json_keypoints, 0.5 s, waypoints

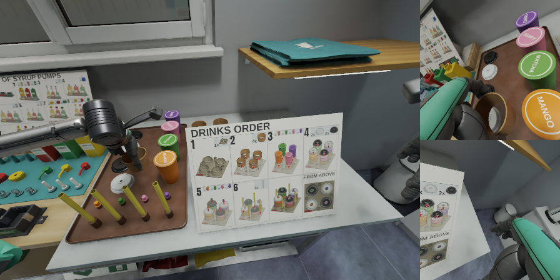R 426 -284 235, 0 0 -100, 89 -46 0, 96, tips 15 -12 123, 21 106 124, 4 106 125, -13 107 122, -28 104 102. L 405 354 143, 1 0 -100, -64 -76 -1, 67, tips 15 -6 124, 24 -88 125, 6 -87 126, -10 -41 63, -21 -40 57. Base. Camera 152 24 482, 73 23 -64, 27 -96 -4
{"right": {"points": [425.9, -284.0, 354.9, 374.2, -257.8, 234.9, 477.5, -310.7, 235.0], "thumb": [15.0, -12.0, 123.1], "index": [21.1, 105.6, 124.2], "middle": [4.0, 106.3, 125.3], "ring": [-12.5, 106.7, 121.6], "little": [-28.1, 104.4, 102.2]}, "left": {"points": [404.2, 353.4, 262.7, 377.1, 320.5, 142.4, 433.1, 386.8, 143.0], "thumb": [14.9, -5.9, 124.3], "index": [23.9, -88.0, 125.5], "middle": [5.8, -87.4, 125.6], "ring": [-9.7, -41.0, 62.6], "little": [-21.4, -39.5, 56.5]}, "base": [0.0, 0.0, 0.000]}

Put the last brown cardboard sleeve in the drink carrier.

{"right": {"points": [426.1, -283.9, 354.9, 374.4, -257.7, 234.9, 477.6, -310.6, 234.9]}, "left": {"points": [463.5, 312.2, 303.9, 434.2, 292.4, 183.8, 493.6, 332.1, 184.0], "thumb": [14.9, -8.8, 124.4], "index": [23.9, -87.0, 125.5], "middle": [5.8, -85.6, 125.5], "ring": [-9.8, -41.2, 62.7], "little": [-20.6, -39.5, 56.9]}, "base": [0.1, -0.1, 0.000]}
